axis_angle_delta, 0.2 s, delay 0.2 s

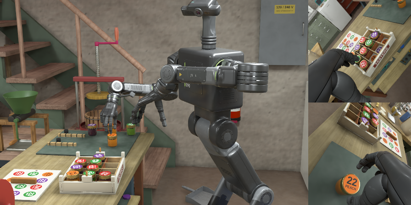R 296 -431 102, 0 0 -100, 66 75 0, 64, tips 15 7 125, 24 86 125, 6 86 125, -10 40 66, -21 39 59. L 346 148 292, 0 0 -100, -57 82 0, 96, tips 15 12 123, 21 -106 124, 4 -106 125, -13 -107 122, -28 -104 102. Base. Camera 1011 1564 740, -42 -88 -23, -90 44 -2

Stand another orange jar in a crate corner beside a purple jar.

right position: 0.0 0.1 -1.2; gripper: 6.4; thumb: 0.0 0.0 0.0; index: 0.0 0.0 0.0; middle: 0.0 0.0 0.0; ring: 0.0 0.0 -0.1; little: 0.0 0.0 0.0
left position: 0.0 0.0 0.0; rotation: -0.08 0.99 0.07 0.1
